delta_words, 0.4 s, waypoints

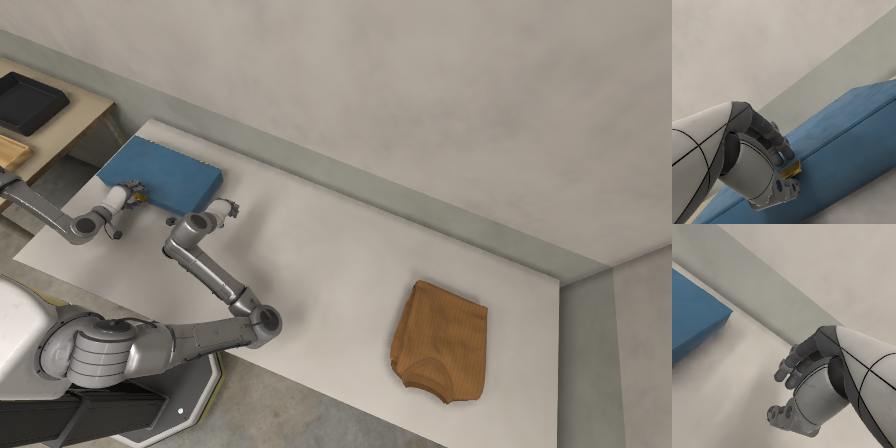R -252 1014 539, 6 98 16, 36 -17 92, 30, tips 15 28 134, 25 74 135, 6 74 135, -11 74 131. L -587 1105 660, 22 78 58, -28 62 -73, 24, tips 15 -31 134, 25 -71 136, 7 -72 135, -11 -71 132. Base. Camera 1982, 12 87 47, 99 -14 0

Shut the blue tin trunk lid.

R away 1 open 5t500497500i500503500m500503500r500503500 L left 1 near 2 tipnear 1 open 10t499506500i500495500m499494502r500494500 B500500500
